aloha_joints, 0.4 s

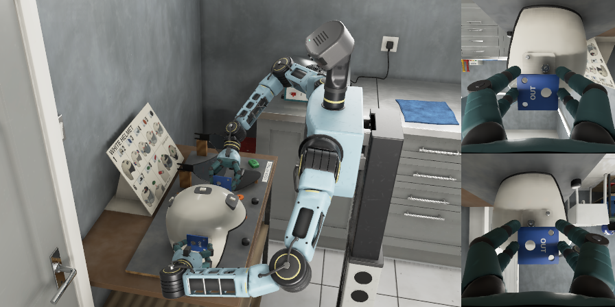R joints 89 58 -127 109 -14 28 -19, 399 -79 167, 1 86 -51, -100 1 -1, 47, tips 19 -32 131, 19 32 131, -19 38 131, -19 -38 131. L joints 4 55 -13 81 -54 86 -12, 402 271 162, -1 -94 -34, 100 -1 0, 48, tips 19 32 131, 19 -32 131, -19 -38 131, -19 38 131. Torso joints 831. Base. Camera 75 1358 1189, 17 -84 -52, -98 -21 1
[0.069, 0.956, -0.236, 1.415, -0.941, 1.502, -0.206, 0.43, 0.019, 0.032, 0.131, 0.019, -0.032, 0.131, -0.019, -0.038, 0.131, -0.019, 0.038, 0.131, 1.560, 1.011, -2.221, 1.905, -0.246, 0.489, -0.339, 0.42, 0.019, -0.032, 0.131, 0.019, 0.032, 0.131, -0.019, 0.038, 0.131, -0.019, -0.038, 0.131, 0.831, 0.000, 0.000, 0.000]

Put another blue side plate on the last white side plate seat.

[0.105, 0.894, -0.293, 1.335, -0.992, 1.494, -0.258, 0.43, 0.019, 0.032, 0.132, 0.019, -0.032, 0.131, -0.019, 0.006, 0.117, -0.019, -0.006, 0.117, 1.445, 0.946, -2.177, 1.825, -0.225, 0.461, -0.396, 0.43, 0.019, -0.032, 0.131, 0.019, 0.032, 0.131, -0.019, -0.006, 0.116, -0.019, 0.006, 0.117, 0.831, 0.000, 0.000, 0.000]
